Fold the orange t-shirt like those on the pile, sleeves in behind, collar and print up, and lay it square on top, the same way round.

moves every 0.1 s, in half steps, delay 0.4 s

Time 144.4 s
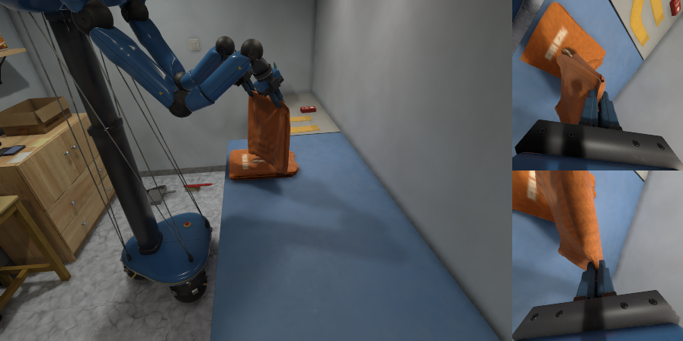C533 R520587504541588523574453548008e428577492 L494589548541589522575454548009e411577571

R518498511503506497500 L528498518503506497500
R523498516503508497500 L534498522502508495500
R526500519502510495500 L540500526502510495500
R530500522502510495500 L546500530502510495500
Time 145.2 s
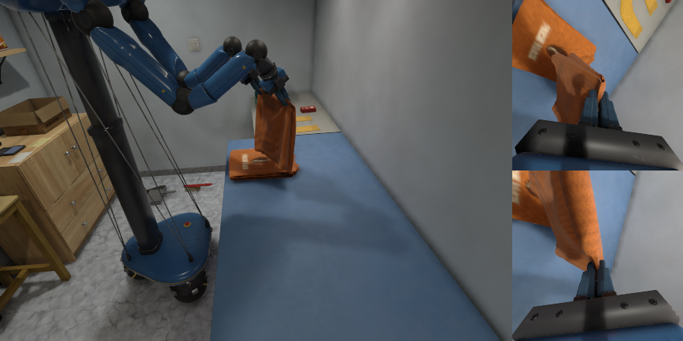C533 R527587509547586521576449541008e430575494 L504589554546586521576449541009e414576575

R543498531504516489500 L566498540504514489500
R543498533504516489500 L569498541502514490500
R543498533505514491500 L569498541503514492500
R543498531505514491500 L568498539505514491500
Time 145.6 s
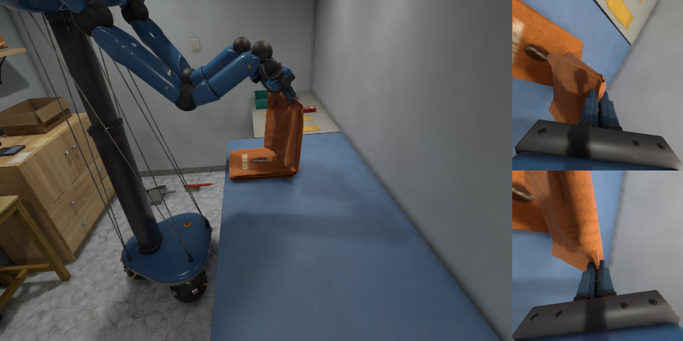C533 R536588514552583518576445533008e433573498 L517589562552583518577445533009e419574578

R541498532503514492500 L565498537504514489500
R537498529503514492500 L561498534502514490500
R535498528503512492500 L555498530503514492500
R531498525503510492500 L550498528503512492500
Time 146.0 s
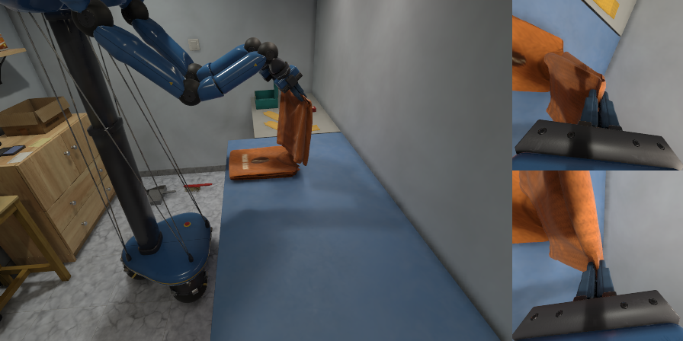C533 R546588521560579514576439523008e436569502 L532589571559579515576439523009e425570583

R528498523504510494500 L542498525501510493500
R523498518502510495500 L536498521502508495500
R517498514502508495500 L532498516502506495500
R515496513 L524498515503504497500
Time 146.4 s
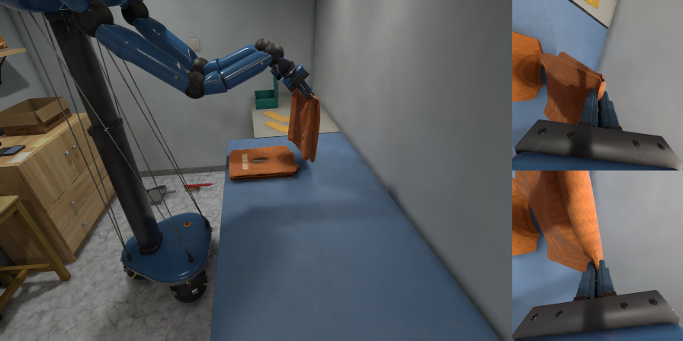C533 R555588528565575510574434514008e440564506 L546589579565575510574434514009e431565587

R511498510501504497500 L518496510501504497500
R510498507501504497500 L514496507501504497500
R506500504501502497500 L511498506501502497500
R504498505501502497500 L509498505501502497500
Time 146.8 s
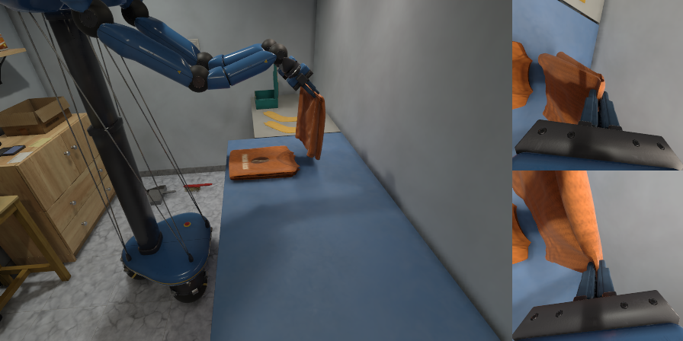C533 R560588533569572507572431508008e444558510 L555589584569572507572431508009e437559591

R501498502502502499500
hold
hold
hold
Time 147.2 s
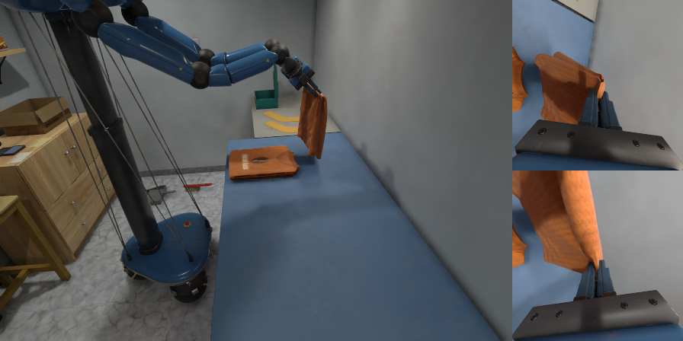C533 R563588534570571506571430506008e445557511 L559589585570571506571430506009e439556591

hold
hold
hold
L498498501
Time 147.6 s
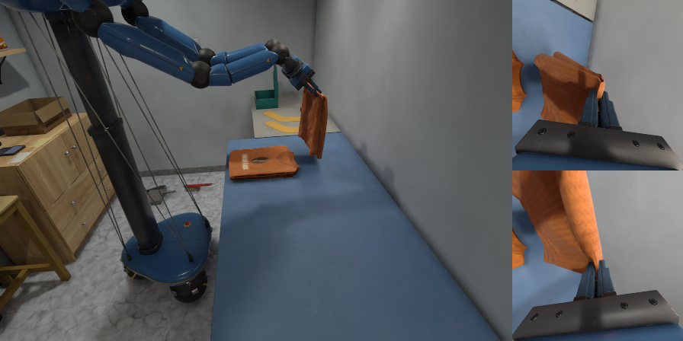C533 R563588534570571506571430506008e445556511 L559589586570571506571430505009e439556592

hold
hold
hold
hold
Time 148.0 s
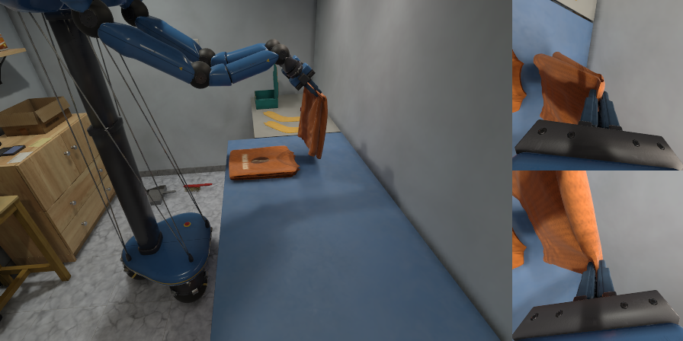C533 R563588534570571506571430506008e445556511 L559589586570571506571430505009e439556592

hold
R500506500 L500506500
R500514500 L502514499
R501516497 L504518498500502500500
R501516497 L504516498
R501518497500502500500 L502518499
R499518498 L501518497
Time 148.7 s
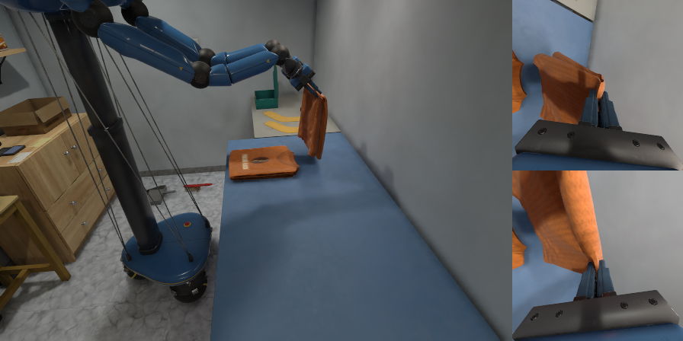C533 R563589534570571506571430506008e445556511 L559590586570571506571430506009e439556592

R497518499501502497500 L499520498
R497520499 L499520498
R497522499 L499522498500502500500
R497524499500502500500 L497522499
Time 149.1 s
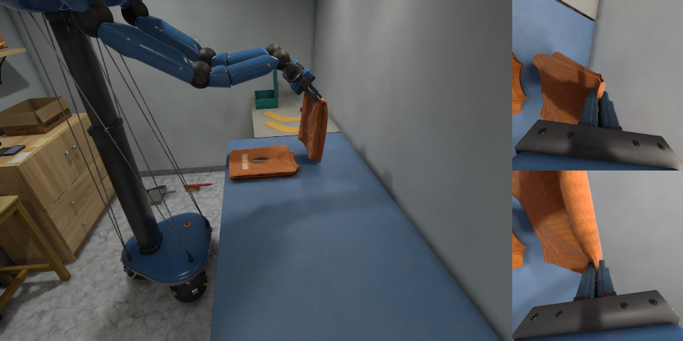C533 R563594534570571505571430505008e445557511 L560595585570571505571430505009e439555592

R495526498 L496526500
R493526499 L493528499
R490528498 L491526500
R488526499 L488528499
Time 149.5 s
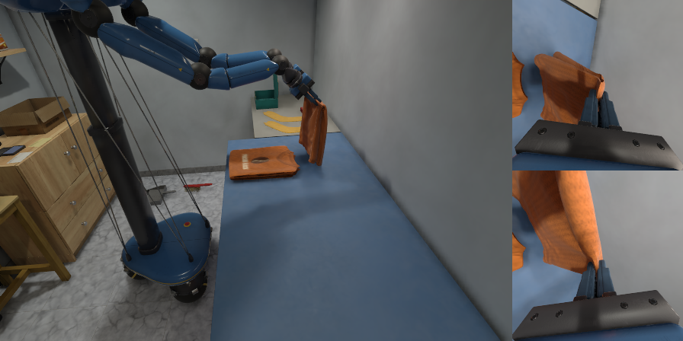C533 R563598534571571505571429505008e444557511 L560599585570571505571430504009e439555591

R485526500 L484528498
R480528500 L479528498
R475528498 L476526500
R471526498 L471526498
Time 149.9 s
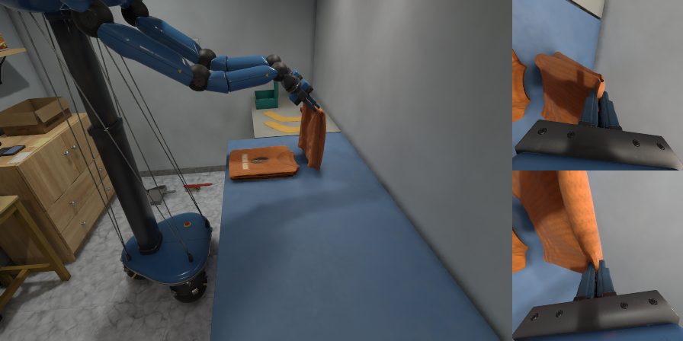C533 R562605533570571504571429504008e443560511 L558607585570571504571430504009e438557592

R466524498 L466524498
R462522498501500502500 L463520497
R460520498 L459518497498500501500
R457518497 L457518497
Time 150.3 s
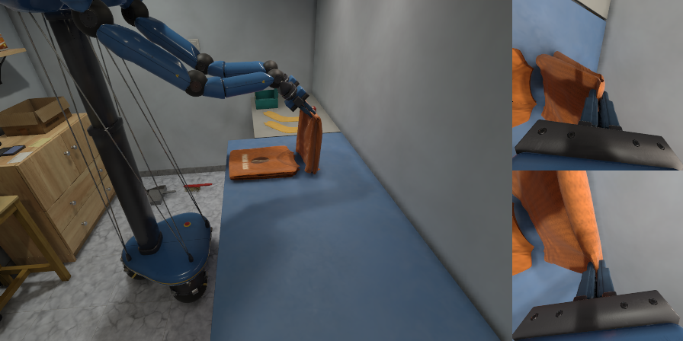C533 R557611533570571504571429504008e439564510 L554612585570571505571430504009e435562592

R454518496 L457516497501500502500
R454518496 L454516496
R454518496 L452516495
R454518496501500502500 L450518496
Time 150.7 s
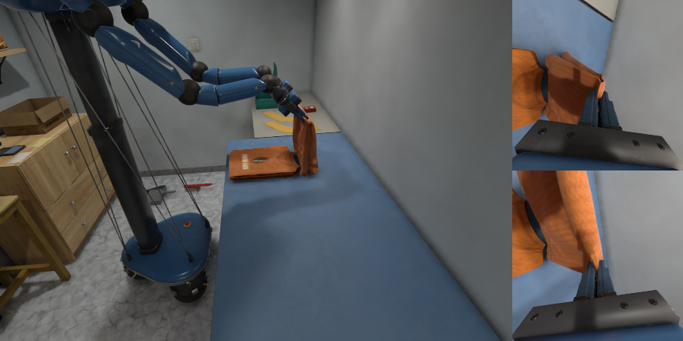C533 R548616533570572504571430504008e430573509 L545617584570572504572430505009e424572592

R453518497 L453518497
R453520497 L453522497
R453524497 L453524497
R453528497 L453526497501500502500
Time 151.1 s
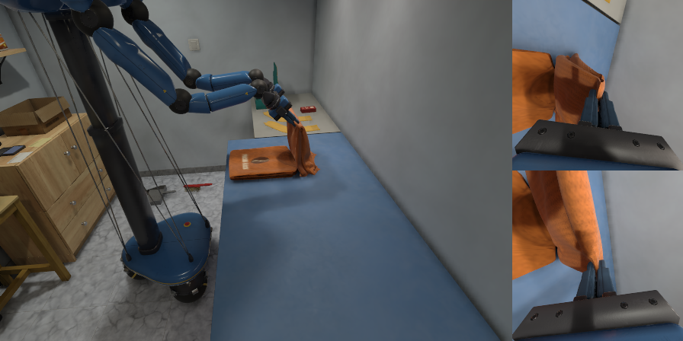C533 R538621532569572505572431504008e420581507 L534621583569572504572431505009e415580593

R453530497499502503500 L452528495
R454530496 L452530495
R456530496500500500500 L453532497
R454534496 L455532498
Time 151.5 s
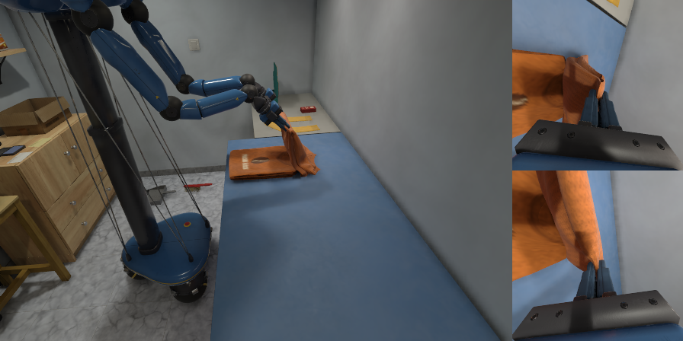C533 R529625531569572505572431504008e413585505 L525626583569572504572431505009e407585593

R455534498 L455532498498500501500
R457532497 L456532496
R459532497 L456532496
R459534497 L457532497
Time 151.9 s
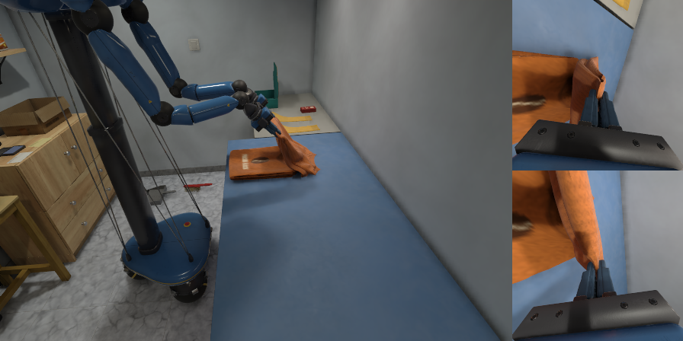C533 R517633531568573504573431504008e401590502 L514634582568573505573431504009e395590594

R459532497 L459532497
R460532498 L460532498
R460532498 L460532498
R462530498501500497500 L462530498501500497500
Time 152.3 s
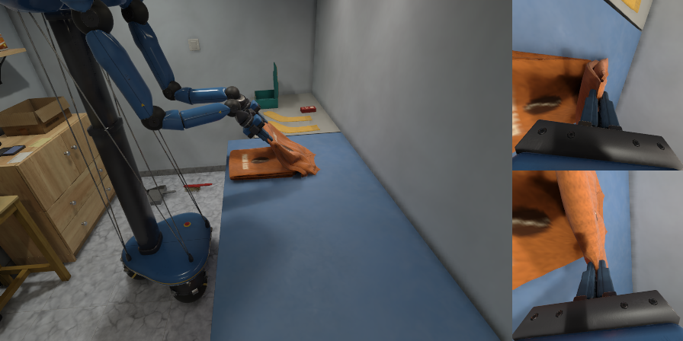C533 R508641530568573504573431505008e393593500 L504641581568573504573432505009e386593596

R463530497 L462528498
R463530497 L462528498
R466526498 L464526499
R466526498 L466526498
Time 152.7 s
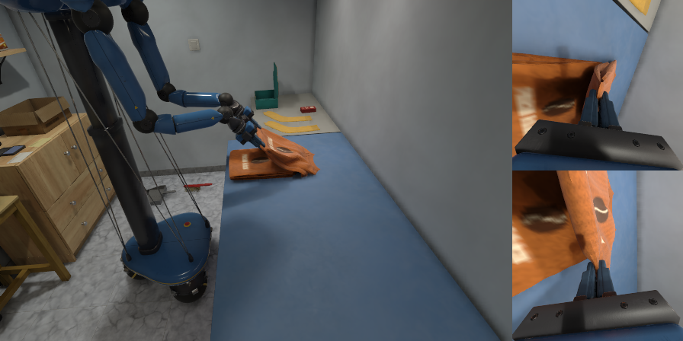C533 R501647530569573504572431505008e387594499 L497647581568573504573432505009e380594597

R468526497 L468524497499502498500
R468524497501502497500 L468524497
R469522499 L468522497
R471520498 L471520498
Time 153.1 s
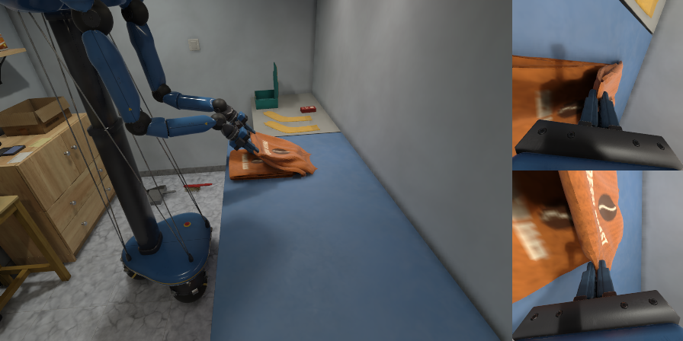C533 R493653529569572505572431504008e381595496 L489653581569572504572431505009e373595598

R472520497 L473520499
R475518498500500500500 L473518499501500497500
R476516500 L475516498
R476516500499500498500 L475516498
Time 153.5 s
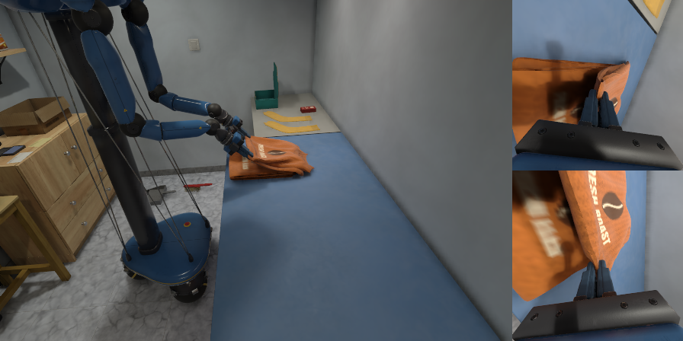C533 R486658529570571504571430504008e375595494 L482658580570572504572430504009e367595599

R478516499501500497500 L477514497
R479514496 L477514497
R479512496 L479512498
R480512500 L480512500499500498500
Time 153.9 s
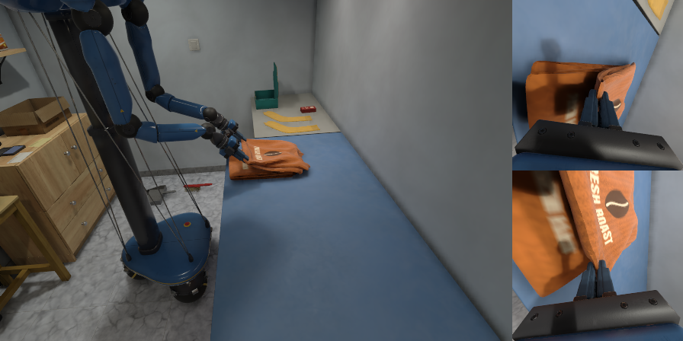C533 R481662528570571504571430504008e372595492 L476662580570571504571429504009e363595601

R482512499 L482512499
R482510499 L482512499
R482510499499500498500 L482510499
R484510498 L482510499502500499500
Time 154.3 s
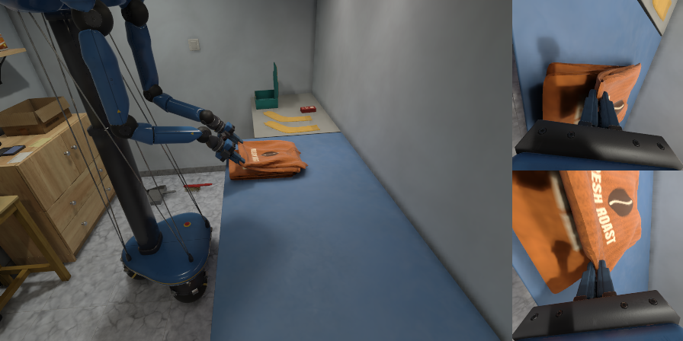C533 R476666528571570504570429504008e368595491 L471666579571570504570429505009e359595602

R484510498 L484510498
R484508498502500499500 L486510498
R491506500 L490506498
R497502499
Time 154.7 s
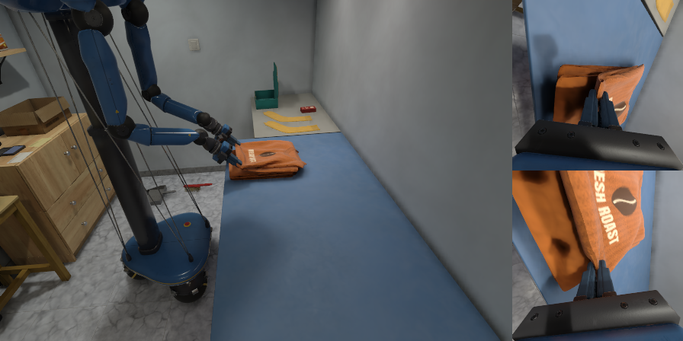C533 R472668528572570504570428505008e367595489 L468668579571570504570429505009e357595603

hold
hold
hold
hold
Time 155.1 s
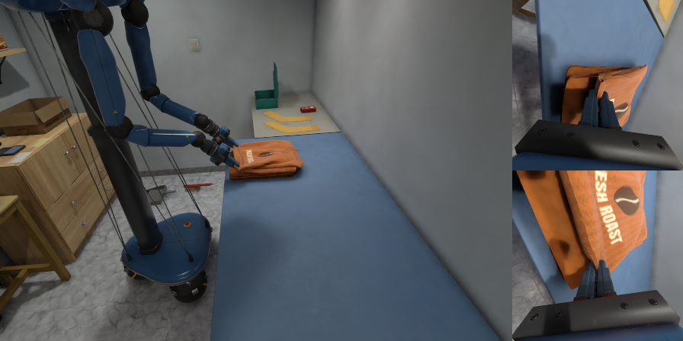C533 R470670528572569505569428504008e365595489 L465670579571570504570429504009e356595604

hold
R496502500 L497500499499500498500
R493504499 L496502500
R490506498499500498500 L493506499499500498500
R488506499 L491506500501500497500
R484508498501500497500 L488508499500500496500
R482508499500500496500 L488510497500500496500
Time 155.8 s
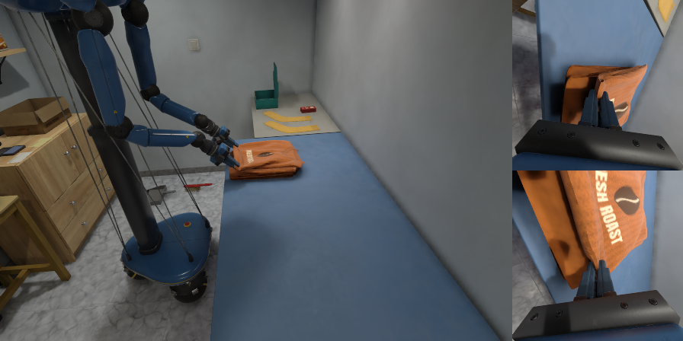C533 R469670528572569505569428504008e365595488 L465670579572569504569428504009e356595604

R481508497500500496500 L488510497500500496500
R483510497501502497500 L488508499
R486510498501502497500 L488508499501500497500
R486508498 L491506500501500497500
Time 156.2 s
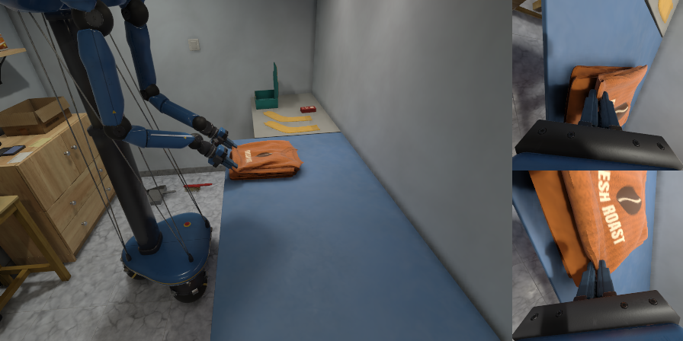C533 R466672527574568504567426505008e363595487 L463672579574567504567426505009e355595605

R488506497500500500500 L493504499
R490506498500500500500 L493504499500500500500
R492506497
L498502501500500500500
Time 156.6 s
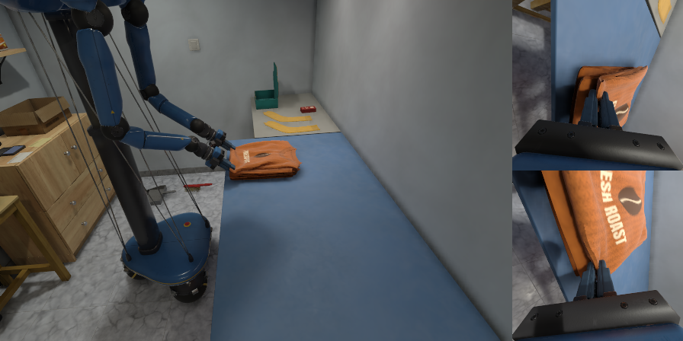C533 R463673527576565504565424504008e362594486 L461673578576565505565424504009e354595605

hold
hold
R497502497499500503507 L497498499501500502506
R497498497499500503517 L497496499501500502516
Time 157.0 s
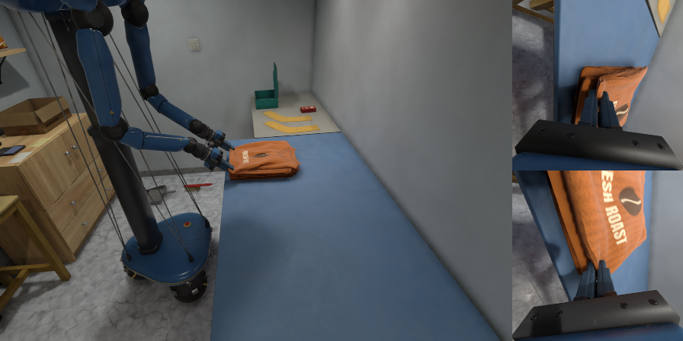C533 R463674527576565505564424503008e361594485 L460674578576565504565424504009e354595606

R497496497 L500494500
R498492501 L500492500
R498494501 L500492500
R501492502 L500494500
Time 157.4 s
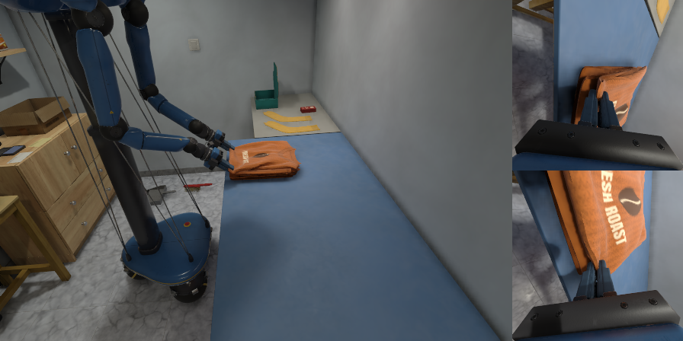C533 R462673527576565505565424504015e361594485 L460673578576565505565424504009e353595606

L500496500
hold
hold
hold
